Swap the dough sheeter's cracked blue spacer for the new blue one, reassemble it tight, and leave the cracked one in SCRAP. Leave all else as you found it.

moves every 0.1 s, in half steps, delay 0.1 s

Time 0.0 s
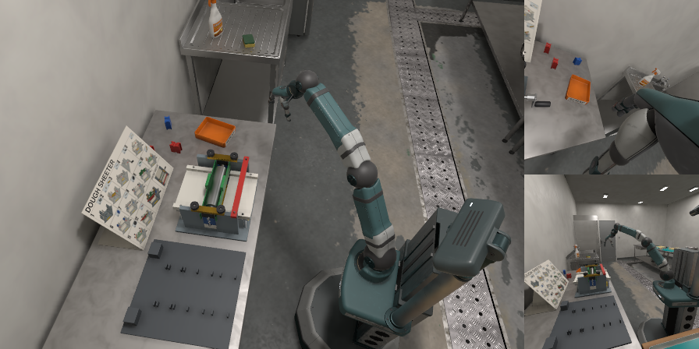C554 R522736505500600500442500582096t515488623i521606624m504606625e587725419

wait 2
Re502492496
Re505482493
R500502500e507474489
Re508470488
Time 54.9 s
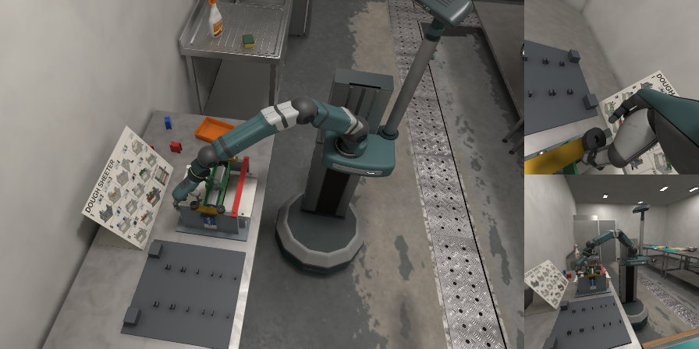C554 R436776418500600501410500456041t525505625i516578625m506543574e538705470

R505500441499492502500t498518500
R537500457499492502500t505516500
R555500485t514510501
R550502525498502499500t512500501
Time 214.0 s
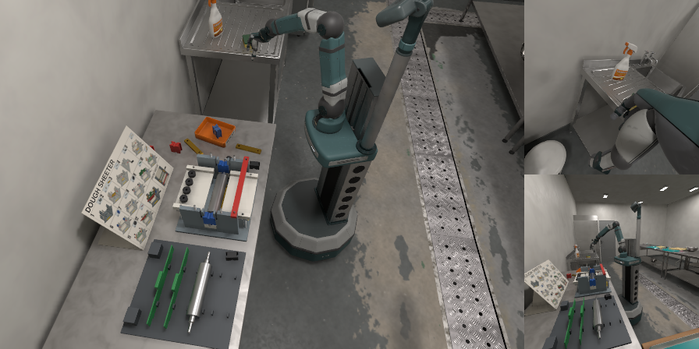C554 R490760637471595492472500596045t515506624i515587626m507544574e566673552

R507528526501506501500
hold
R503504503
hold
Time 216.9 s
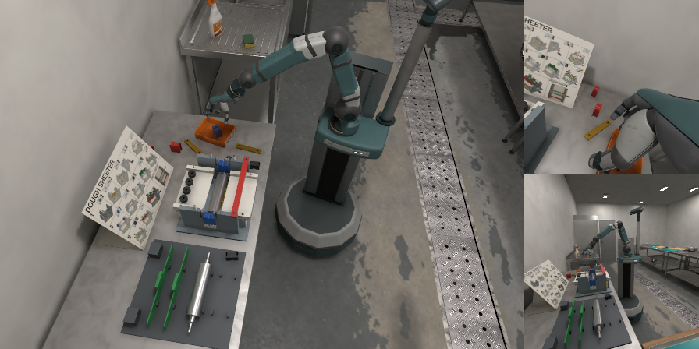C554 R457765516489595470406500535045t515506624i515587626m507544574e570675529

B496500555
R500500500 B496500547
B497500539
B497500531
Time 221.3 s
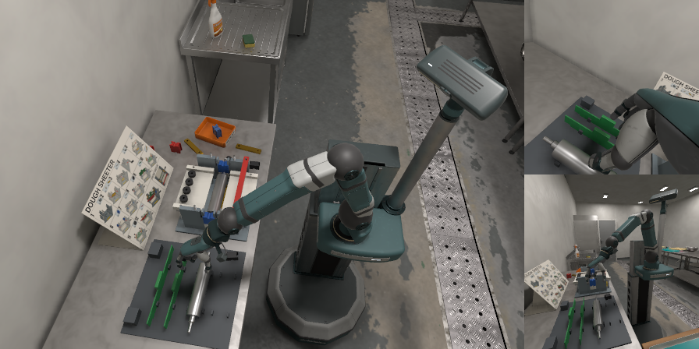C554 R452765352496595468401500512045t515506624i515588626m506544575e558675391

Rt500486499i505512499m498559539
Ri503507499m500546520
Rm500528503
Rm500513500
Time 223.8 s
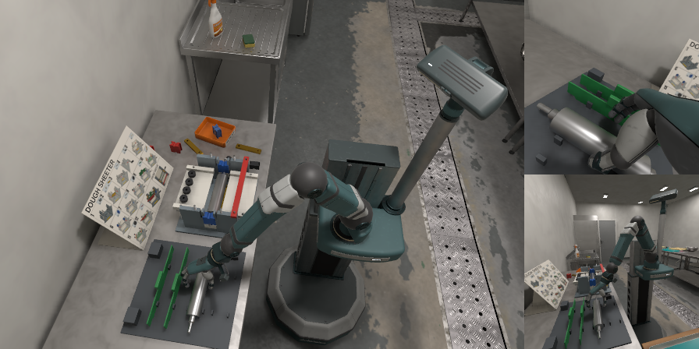C554 R451805353496595468401500512067t515506624i521588625m504588625e535688385

R496546500t500505500i500495500m500495500
R498536499499500502500
R500524500i500495500m500495500
Rt500504500i500495500m500495500
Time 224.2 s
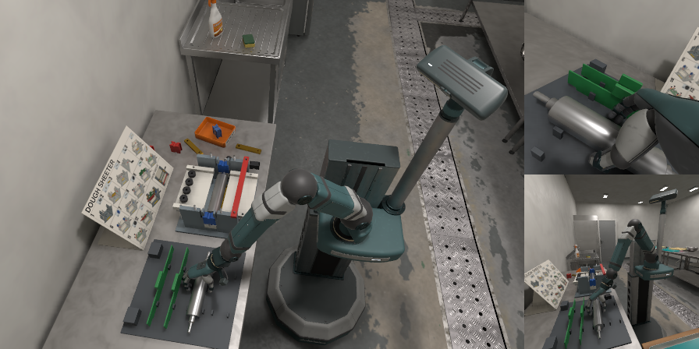C554 R450814352496595468401500513061t515509624i521584625m504585625e530694383

Rt500504500i500495500m500495500
Rt500504500i500495500m500495500
R500500500t500504500i500495500m500495500
Rt500504500i500495500m500495500
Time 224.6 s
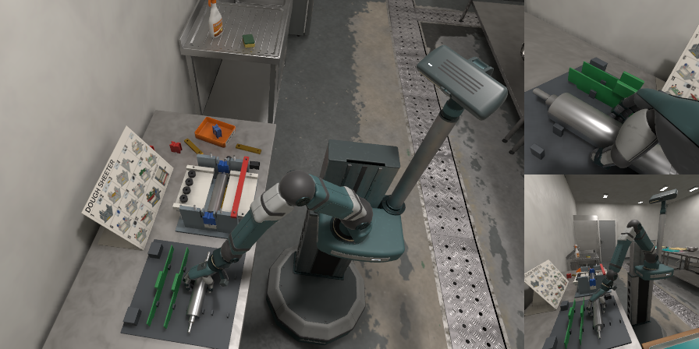C554 R450816352495594467401500513051t515513624i521579625m504579625e529694383

Rt500504500i501500500m500495500
Rt500502500i500498500m500499500
Rt501520496i500487498m500494498
Rt503536490i499476494m500488496
R500500500t504544484i499471491m500484495
Rt504542485i499471491
Rt504544483i499469490m500483494
R500494500m501483495
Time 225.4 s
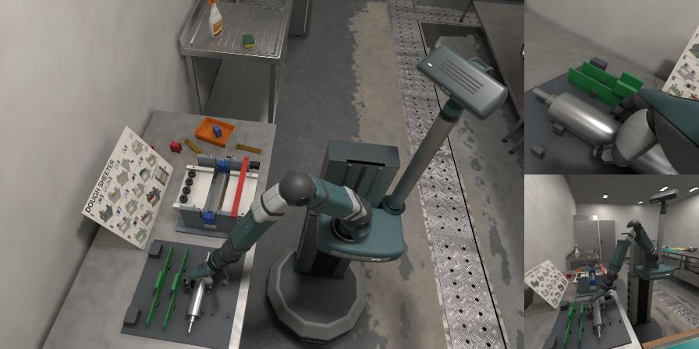C554 R450816352495594467401500513043t515518624i521576625m504575625e529694383

R500480500
R500464500
R500446500
R501432503
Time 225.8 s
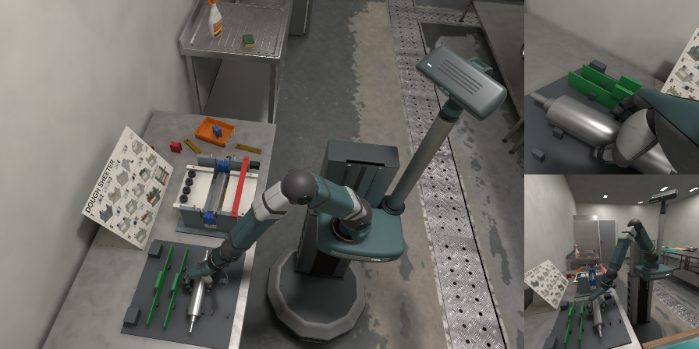C554 R450812352496594468401500513043t513518624i522575625m505575625e530693383

R499420502
R498410499
R498406499t508544482
R496404498
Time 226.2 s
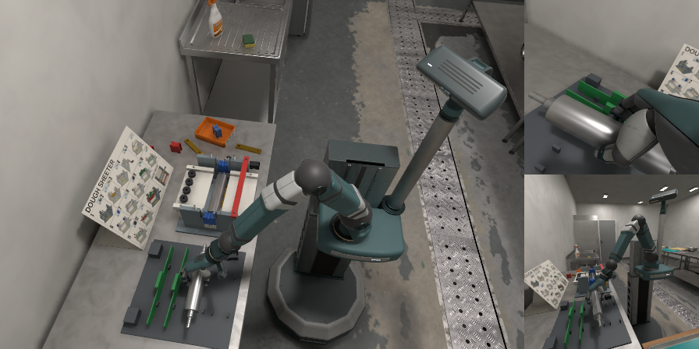C554 R450796352495594467401500513043t513518624i522575625m505575625e539686386

R496402498
R495402497
R494404499
R494410499
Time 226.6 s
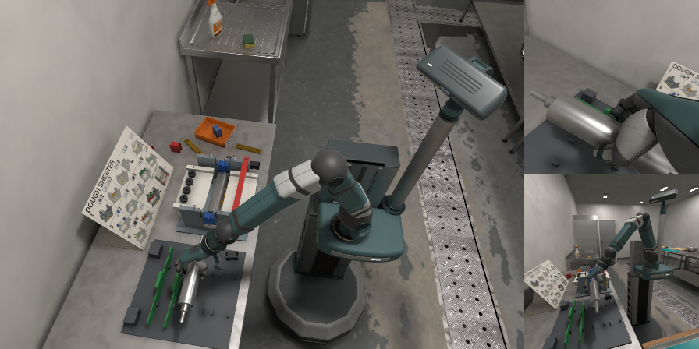C554 R449777352495594467401500513043t515518624i522575625m505575625e549679389

R495428497
R496448498
R500474500
R500486500
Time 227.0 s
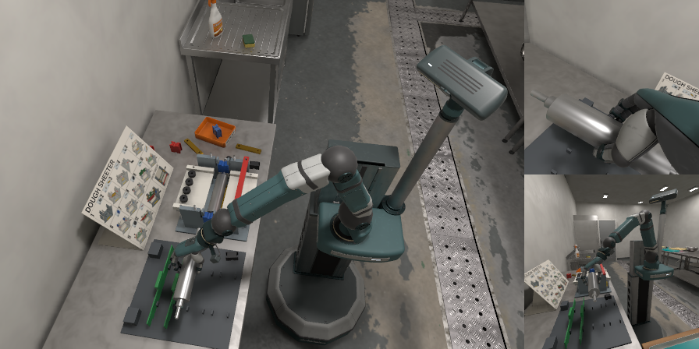C554 R448765352496594468401500513043t515518624i522575625m505575625e555677390

hold
hold
Rt507544483
hold
hold
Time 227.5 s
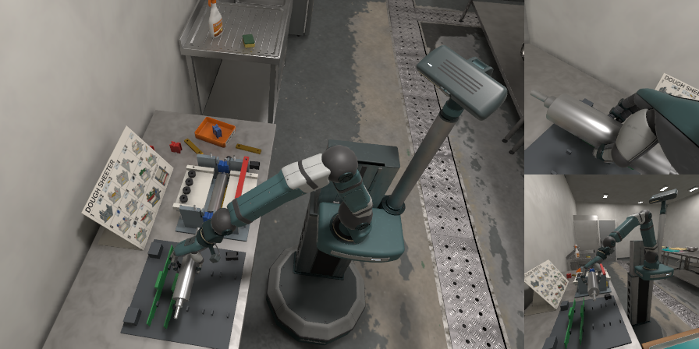C554 R447764352496594468401500513043t515518624i522575625m505575625e555677390

R504494500
hold
R502494501
hold
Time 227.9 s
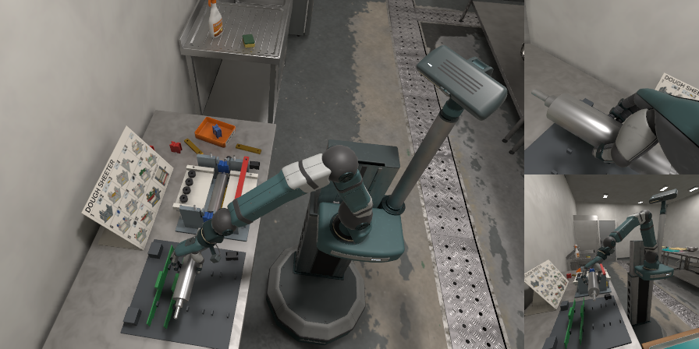C554 R448765352496594467401500513043t516518624i522575625m505575625e555676390

hold
B497500500
B489500500
B479500500
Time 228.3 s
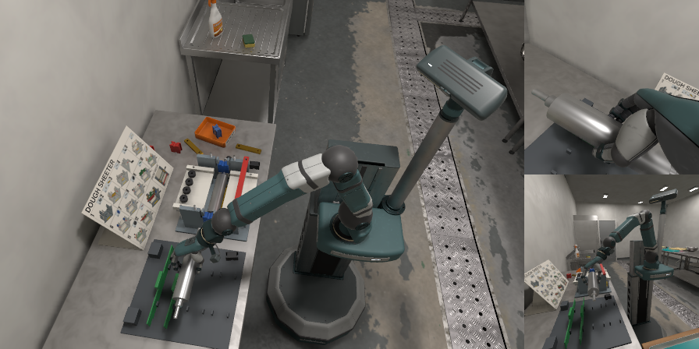C554 R448765352496595468401500513043t516518624i522575625m505575625e555676391

B468500500
B459500500
B450500500
B444500499
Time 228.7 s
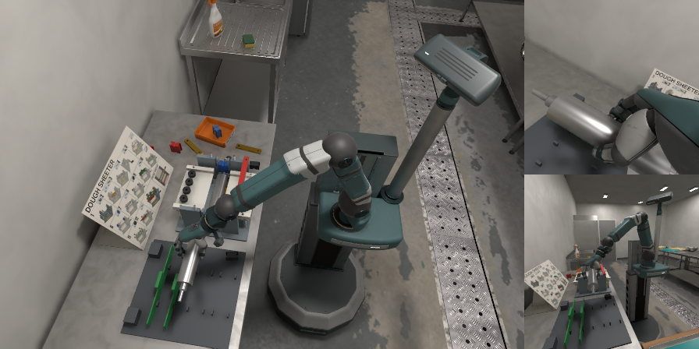C554 R449765364496595468401500513043t516518624i522575625m505575625e556676403

B438500499
B434500500
B430500500
B430500500
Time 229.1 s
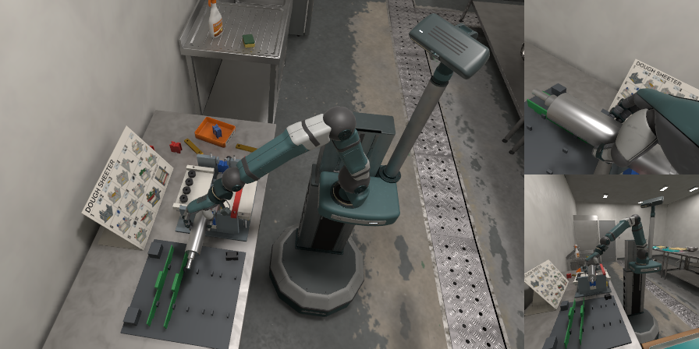C554 R452765389496595468401500513043t516518624i522575625m505575625e560676428

B430500499
B431500500
B435500500
B439500500
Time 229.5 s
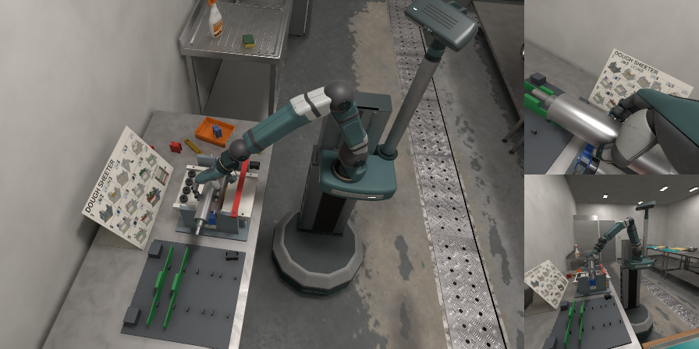C554 R456765422495594467401500513043t516518624i522575625m505575625e563676457

B446500499
B454500500
B463500500
B472500500
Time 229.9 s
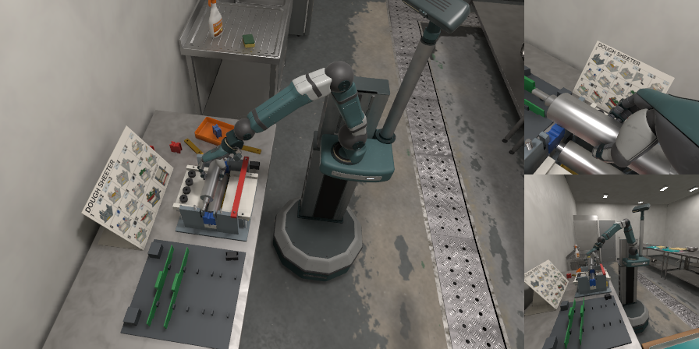C554 R459765442495594467401500513043t516518624i522575625m505575625e566676480

B481500500
hold
hold
hold
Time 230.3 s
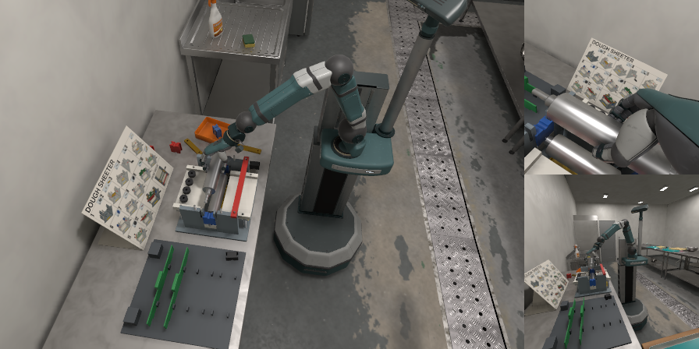C554 R460765451495594467401500513043t516518624i522575625m505575625e567676489

hold
hold
hold
hold
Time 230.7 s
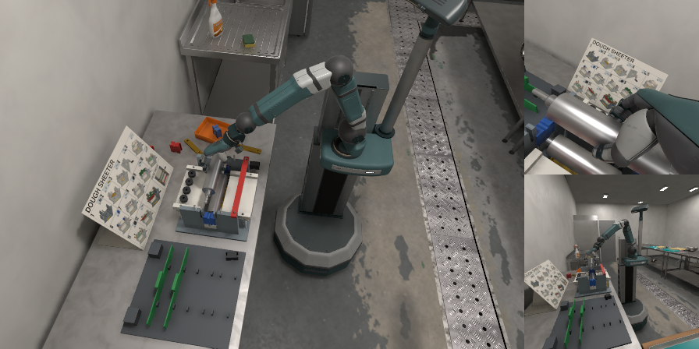C554 R460765450495594467401500513043t516518624i522575625m505575625e567676489

hold
hold
R502510496
R502526492
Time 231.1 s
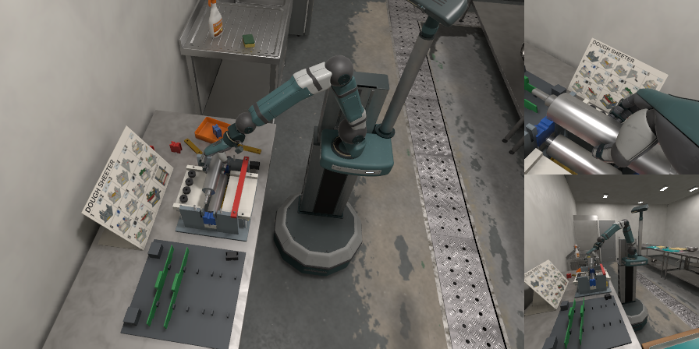C554 R460765450495594467401500513043t516518624i522575625m505575625e567676489

R502546492499500502500
R502552496499500502500
R503548499
R500532500
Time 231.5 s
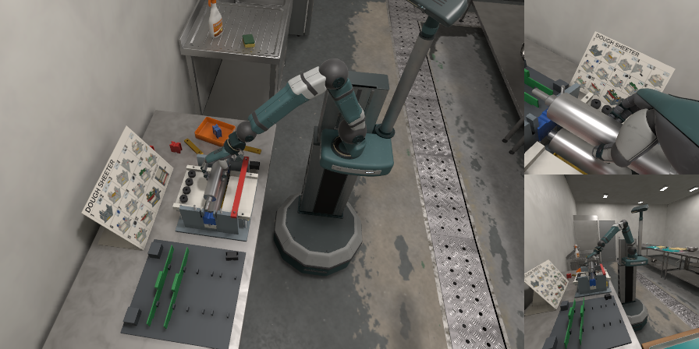C554 R460775449495594467401499513043t516518624i522575625m505575625e563678487

R502514501
hold
hold
hold
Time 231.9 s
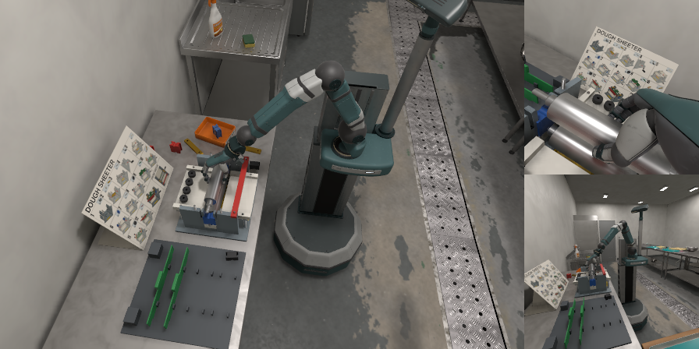C554 R460779449495594467401499513043t516518624i522575625m505575625e560680486

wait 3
R502492501
hold
R500492500
hold
hold
R503502499
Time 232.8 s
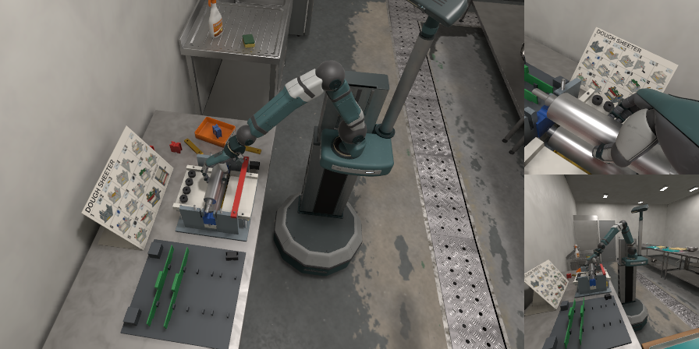C554 R460779449495594467401499513043t516518624i522575625m505575625e560680486

R503510499501500498500
R503514499
R501510498
R502508501
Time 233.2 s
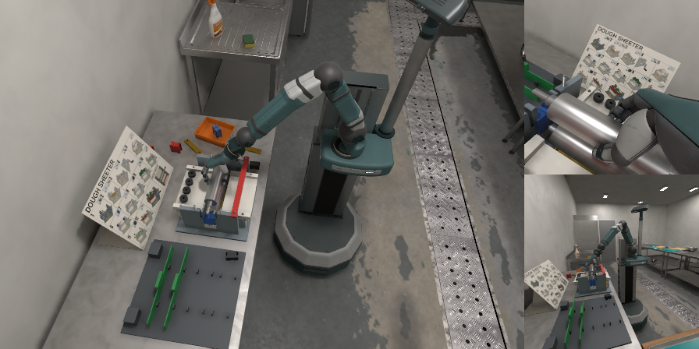C554 R460782448496594467401500512043t516518624i522575625m505575625e559681486

R502510501
R502518501
R502526501
R502524501
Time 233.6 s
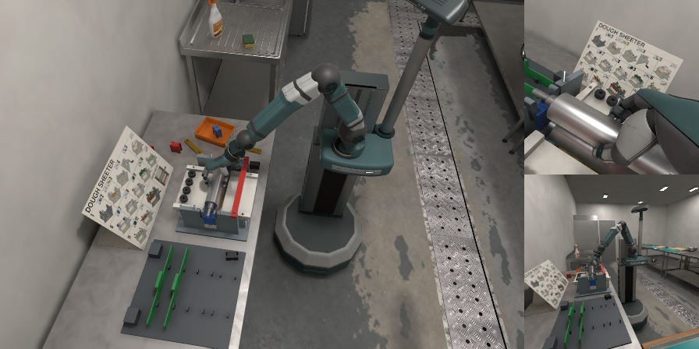C554 R460786448496594467401500512043t516518624i522575625m505575625e557682485

R502518501
R502506501
hold
hold
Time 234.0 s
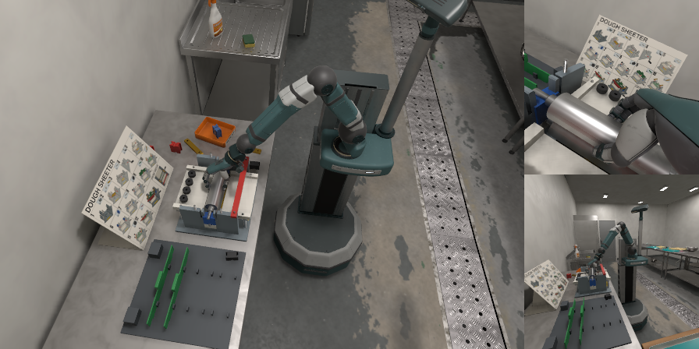C554 R460791448496594467401500512043t516518624i522575625m505575625e554684484

R501500498t505535490i498477494m500487496
Rt502512498i499492499m500496499
R502498501t500499500i500501500m500501500
Rt500497500i501503500m500503500
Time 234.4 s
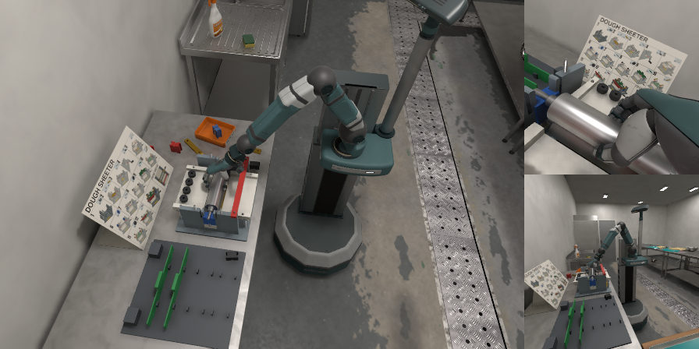C554 R460791448496594467401500512043t516517624i521575625m505575625e554684484

Rt500496500i501505500m500505500
Rt500486499i500515500m500515500
Rt500488500
Rt500493500i499506500m500507500
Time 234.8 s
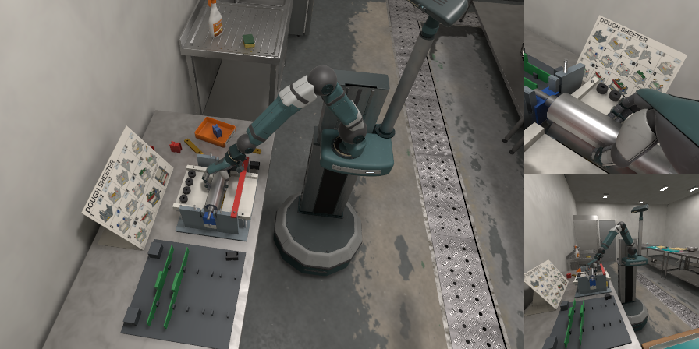C554 R460790448496594467401500512051t516513625i522579625m505579626e554684484

R500496500t499500500
R498474499
R495448502
R484420505503500499500t500501500m500499500
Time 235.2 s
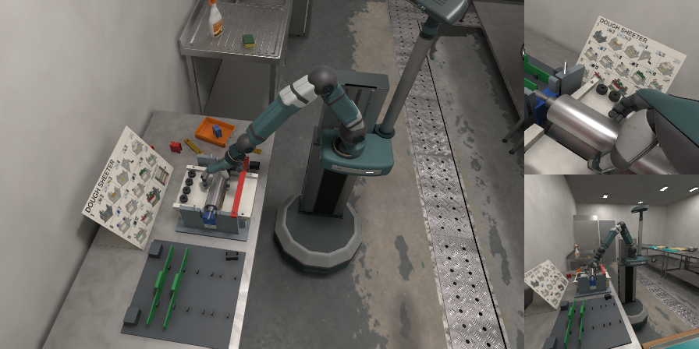C554 R460789448496594467401500512069t515505624i521588626m505589626e555683485

R467406510t500506500i500495500m500494500
R443412517504500500500t500513500i500489500m500488500
R430430521507500499500i500489500m500488500
R432456520507500499500t500511500i500488500m500487500
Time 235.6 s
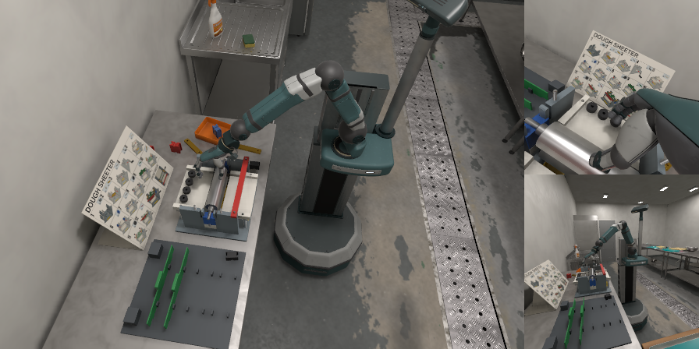C554 R453771450496595469401500513059t515510624i521584626m505583626e559680487

R446476516504500500500t500510500i500489500m500494499
R470490509t500508500i500494500m500494500
Rt500502500i500496500m500496500
Rm499500500
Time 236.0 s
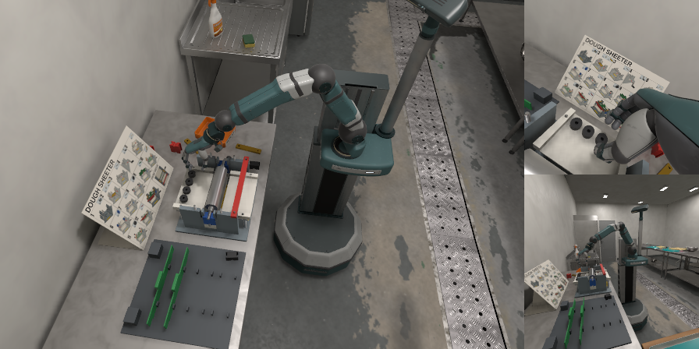C554 R442765454497596472401500512034t515523624i521570626m505572625e553684487

Rt500505499i500494499m500498499
Rt500502500i500499500m500499500
R499500502t500506499i500496499m500496499
R499502502t500499500i500502500m500499500
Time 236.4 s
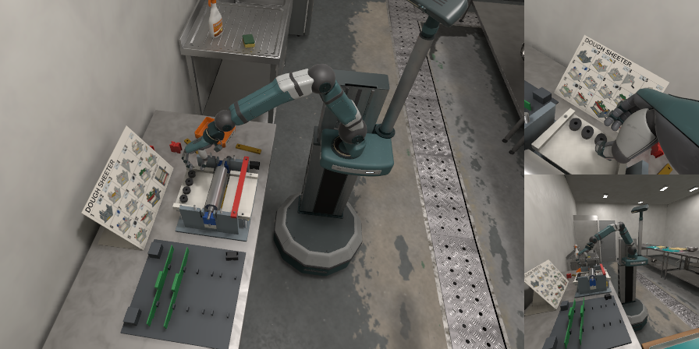C554 R442765454496596472401500513028t515526624i521566625m504569625e553684487

R497502501
hold
hold
hold
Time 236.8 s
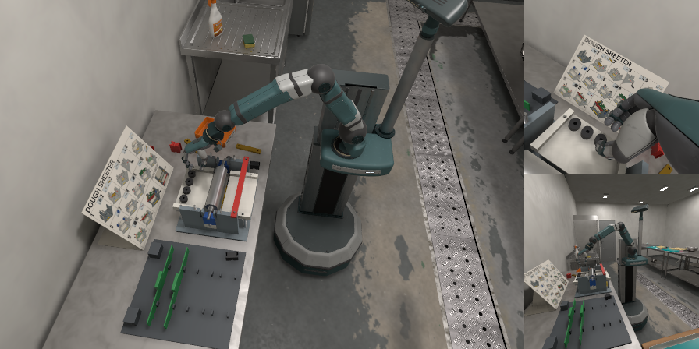C554 R441765454496596472401500513028t515525624i521568625m504568625e553684487

B502500500
B509500500
R500500500 B520500500
B531500500
B540500501
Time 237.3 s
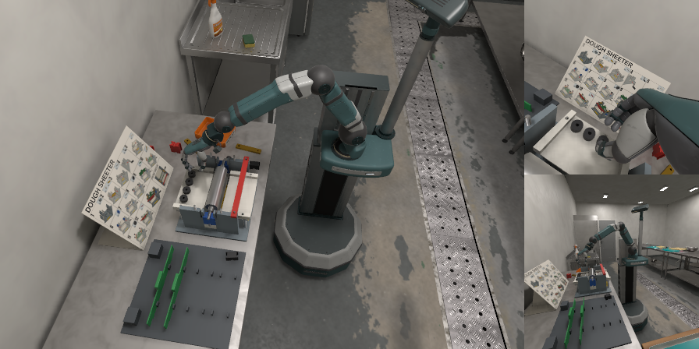C554 R441765451496596472401500513029t515525624i521568625m504568625e552684483

B548500501
B556500501
B562500501
B567500501
